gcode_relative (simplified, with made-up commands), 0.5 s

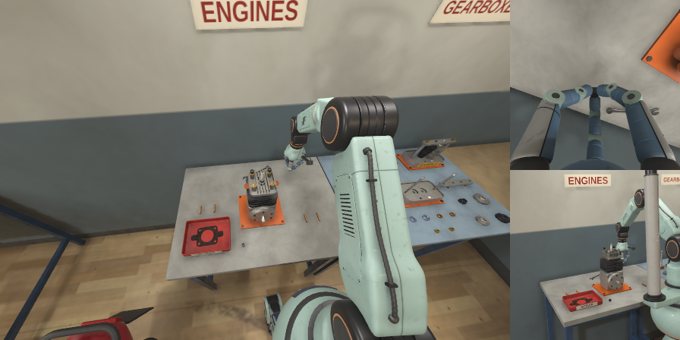R 577 -59 97, 0 -1 -100, 6 100 -1, 7, tips 0 -13 146, 10 5 146, -9 5 146. Base. Head -8 50. Camera 47 199 744, 64 -9 -77, -14 -99 0

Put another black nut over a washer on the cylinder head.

G91 G1 X-32.3 Y25.8 Z104.8 A0.4 B0.2 C-1.3 S0.0
